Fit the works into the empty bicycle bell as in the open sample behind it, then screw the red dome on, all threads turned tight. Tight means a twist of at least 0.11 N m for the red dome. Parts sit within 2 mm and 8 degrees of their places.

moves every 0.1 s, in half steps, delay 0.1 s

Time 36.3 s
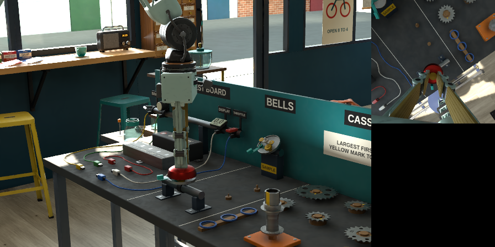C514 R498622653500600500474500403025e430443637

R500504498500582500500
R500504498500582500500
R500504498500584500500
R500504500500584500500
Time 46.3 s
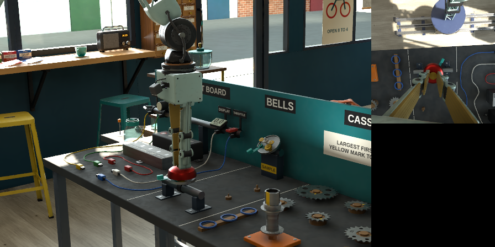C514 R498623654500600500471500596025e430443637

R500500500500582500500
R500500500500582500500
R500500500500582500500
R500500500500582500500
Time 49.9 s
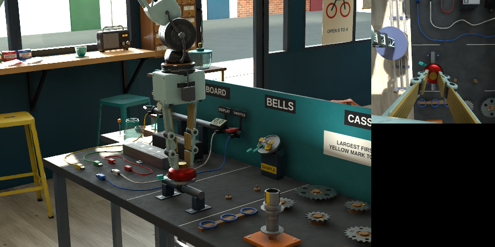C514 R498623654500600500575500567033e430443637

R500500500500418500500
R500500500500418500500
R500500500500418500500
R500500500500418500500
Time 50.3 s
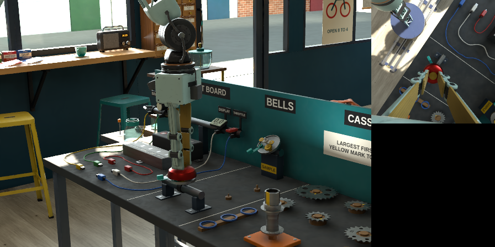C514 R498623654500600500530500595033e430443637

R500500500500418500500
R500500500500418500500
R500500500500418500500
R500500500498418500500
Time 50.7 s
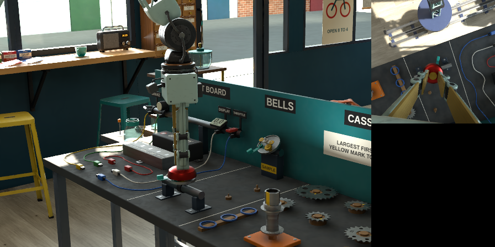C514 R498623654500600501462500593033e430443637

R500500500498418500500
R500500500500418500500
R500500498500418500500
R500500500500418500500
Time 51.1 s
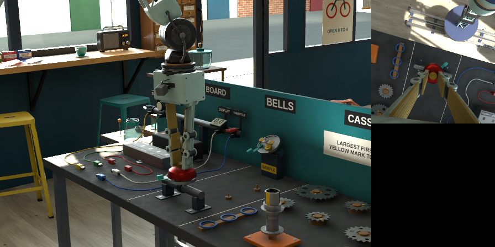C514 R498623653500600500420500560033e430443637

R500500500500418500500
R500500500500418500500
R500500500500418500500
R500500500500418500500
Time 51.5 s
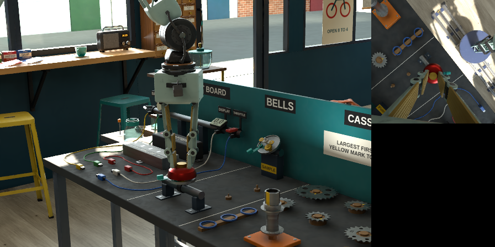C514 R498623653500600500400500503033e430443637

R500500500500418500500
R500500500500418500500
R500500500500418500500
R500500500500418500500
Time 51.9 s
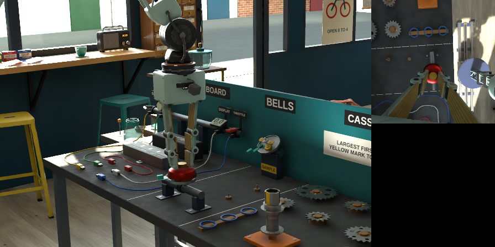C514 R498623654500600500417500445033e430443637

R500500500500418500500
R500500500500418500500
R500500500500418500500
R500500500500418500500
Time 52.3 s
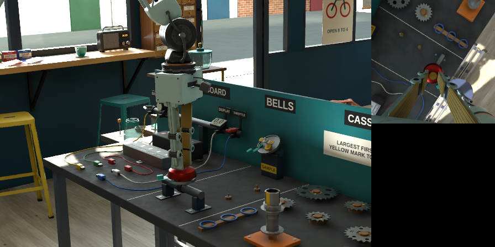C514 R498623653500600500464500407033e430443637

R500500500500432500484
R500500500500470500500
R500500500500512500500
R500500500500550500500
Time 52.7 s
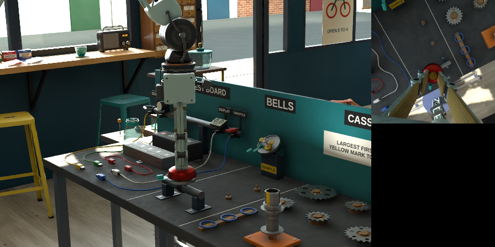C514 R498623654500600500499500400026e430443637

R500500500500574500500
R500500500500584500500
R500500500500584500500
R500500500500582500500
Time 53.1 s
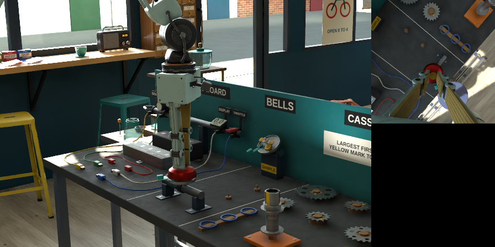C514 R498623654500600500448500414025e430443637

R500500500500582500500
R500500500500582500500
R500500500500582500500
R500500500500582500500
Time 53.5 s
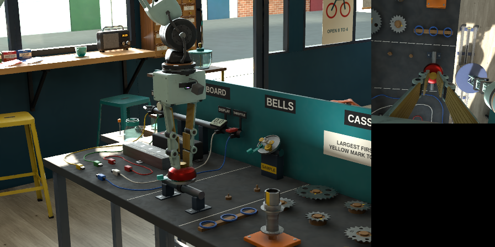C514 R498623654500600500408500460025e430443637

R500500500500582500500
R500500500500582500500
R500500500500582500500
R500500500500582500500
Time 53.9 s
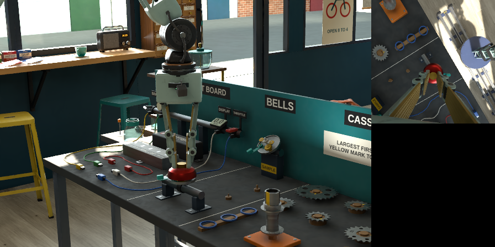C514 R498623654500600500402500520025e430443637

R500500500500582500500
R500500500500584500500
R500500500500582500500
R500500500500582500500
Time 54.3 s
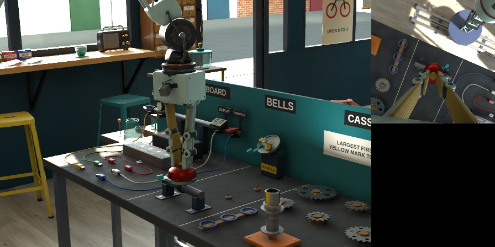C514 R498623654500600500432500574025e430443637

R500500500500582500500
R500500500500582500500
R500500500500582500500
R500500500500582500500
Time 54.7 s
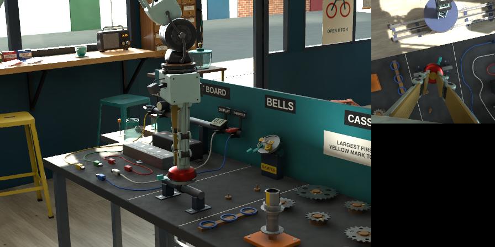C514 R498623654500600500487500599025e430443637

R500500500500582500500
R500500500500582500500
R500500500500582500500
R500500500500582500500
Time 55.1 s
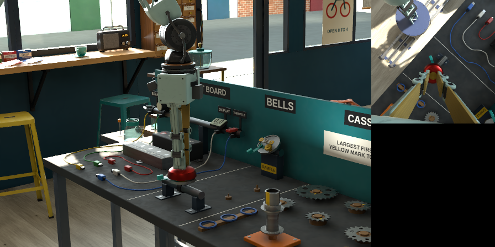C514 R498623654500600500553500585025e430443637

R500500500500582500500
R500500500500582500500
R500500500500582500500
R500500500500582500500
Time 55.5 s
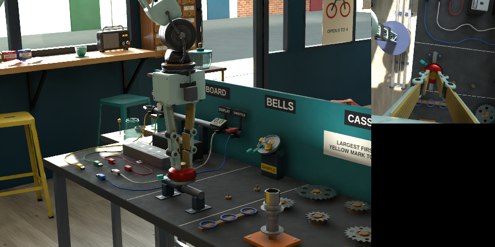C514 R498623653500600500592500538025e430443637

R500500500500582500500
R500500500500582500500
R500500500500582500500
R500500500500584500500
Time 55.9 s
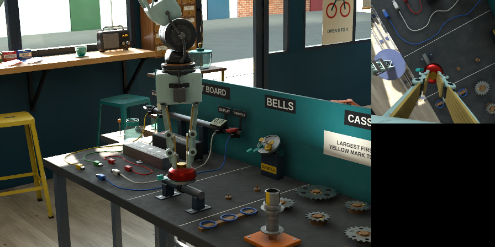C514 R498623653500600500598500478025e430443637

R500500500500584500500
R500500500500582500500
R500500500500582500500
R500500500500582500500
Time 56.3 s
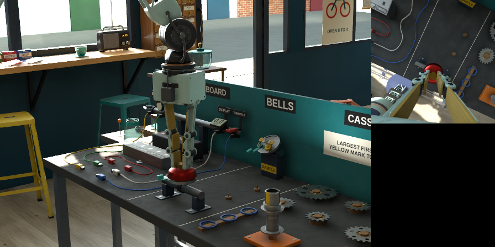C514 R498623654500600500572500431025e430443637

R500500500500560500500
R500500500500528500500
hold
hold
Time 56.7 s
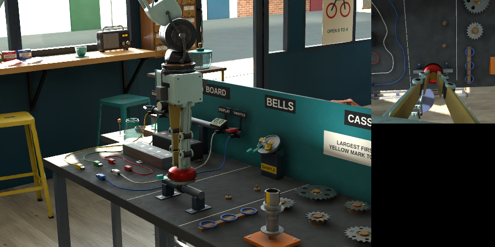C514 R498623654500600500543500410025e430443637

R500500500500494500510
R500500500500482500507
R500500500500456500500
R500500500500432500500
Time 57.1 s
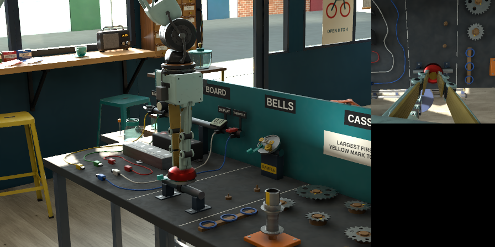C514 R498623654500600500552500414036e430443637

R500500500500420500500
R500500500500418500500
R500500500500418500500
R500500500500416500500
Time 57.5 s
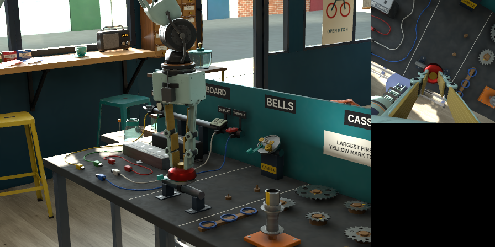C514 R498623654500600500591500458033e430443637

R500500500500416500500
R500500500500418500500
R500500500500418500500
R500500500500418500500
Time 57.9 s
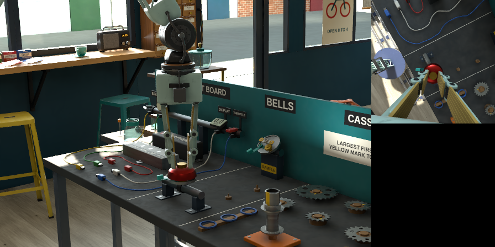C514 R498623654500600500598500518033e430443637

R500500500500418500500
R500500500500418500500
R500500500500418500500
R500500500500418500500
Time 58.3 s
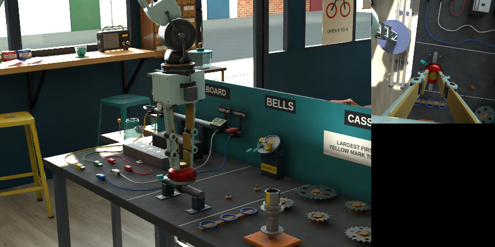C514 R498623654500600500569500572033e430443637

R500500500500418500500
R500500500500418500500
R500500500498418500500
R500500500498418500500
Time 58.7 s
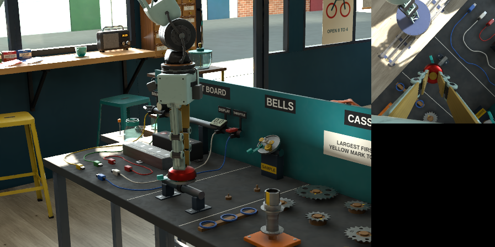C514 R498623654500600500515500599033e430443637

R500500500500418500500
R500500498500418500500
R500500500500416500500
R500500500500416500500
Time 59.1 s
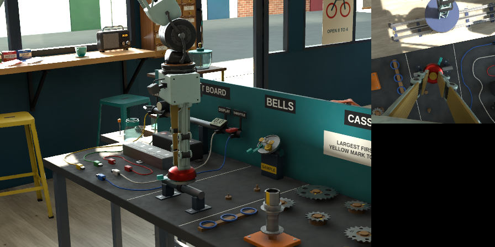C514 R498623653500600500455500589033e430443637

R500500500500418500500
R500500500500418500500
R500500500500418500500
R500500500500418500500
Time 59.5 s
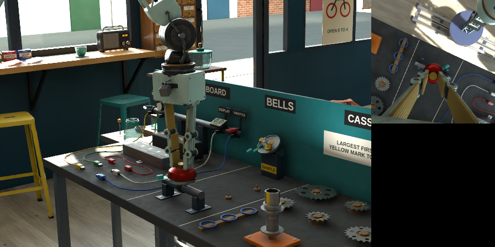C514 R498623654500600500408500540033e430443637

R500500500500418500500
R500500500500418500500
R500500500500418500500
R500500500500418500500
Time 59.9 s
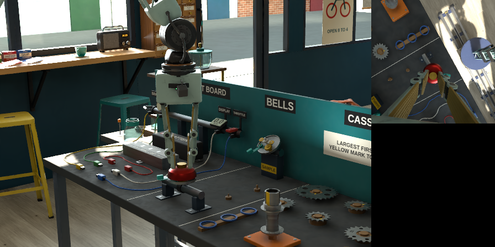C514 R498623653500600500401500487033e430443637

R500500500500418500500
R500500500500418500500
R500500500500418500500
R500502500500418500500
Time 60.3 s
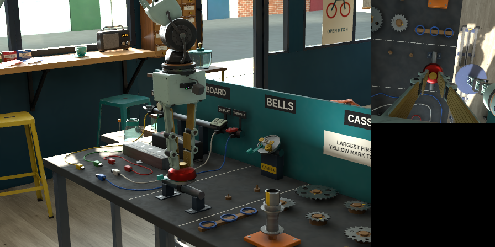C514 R498623654500600500427500432033e431443637

R500500500500418500500
R500500500500418500500
R500500500500418500500
R500500500500432500484
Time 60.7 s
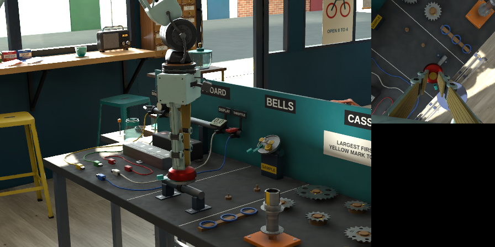C514 R498623654500600500479500402033e431443637

R500500500500468500500
R500500500500512500500
R500500500500552500500
R500500500500574500500
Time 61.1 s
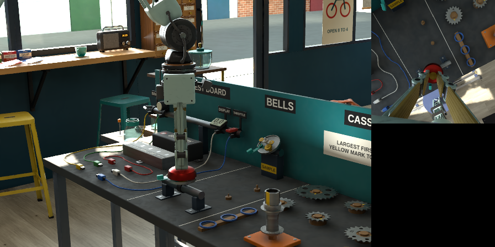C514 R498623654500600500492500400026e431443637

R500500500500582500500
R500500500500582500500
R500500500500582500500
R500500500500582500500
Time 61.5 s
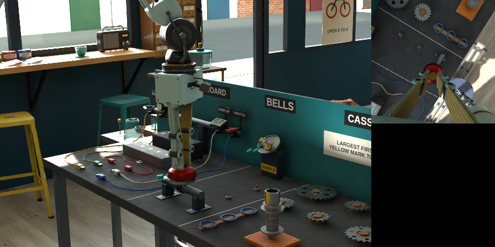C514 R498623654500600500436500423025e431443637

R500500500500584500500
R500500500500582500500
R500500498500582500500
R500500498500582500500
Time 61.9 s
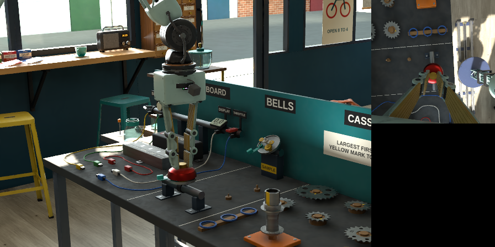C514 R498623654500600500403500474025e431443637

R500500500500582500500
R500500500500582500500
R500500500500582500500
R500500498500582500500
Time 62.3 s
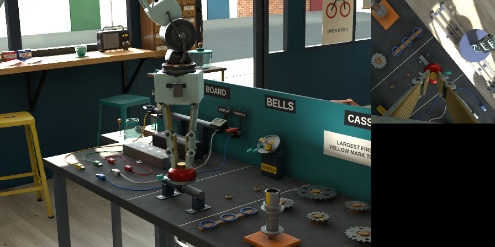C514 R498623654500600500409500542025e431443637

R500500498500582500500
R500500500500582500500
R500500500500582500500
R500500500500584500500
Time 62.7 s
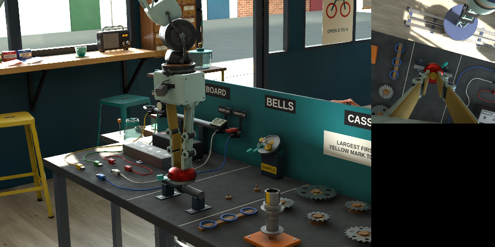C514 R498623654500600500443500582025e431443637

R500500500500584500500
R500500500500582500500
R500500500500582500500
R500500500500582500500
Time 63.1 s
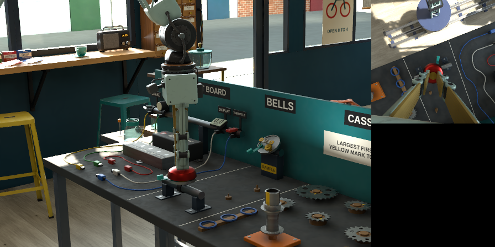C514 R498623654500600500502500600025e430443637

R500500500500582500500
R500500500500582500500
R500500500500582500500
R500500500500582500500
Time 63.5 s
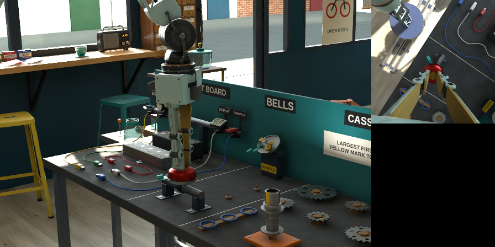C514 R498623653500600500559500581025e430443637

R500500500500582500500
R500500500500582500500
R500500500500582500500
R500500500500582500500
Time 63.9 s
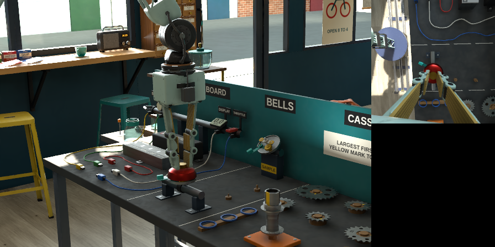C514 R498623653500600500595500532025e430443637

R500500500500582500500
R500500500502582500500
R500500500500582500500
R500500500500582500500
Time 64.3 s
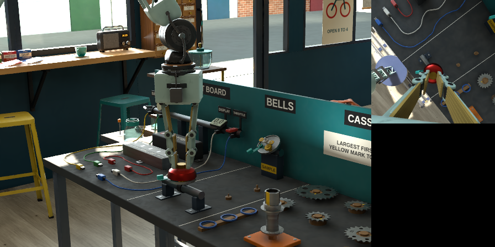C514 R498623653500600500596500471025e431443637

R500500500500582500500
R500500500502582500500
R500500500500582500510
R500500500500558500507
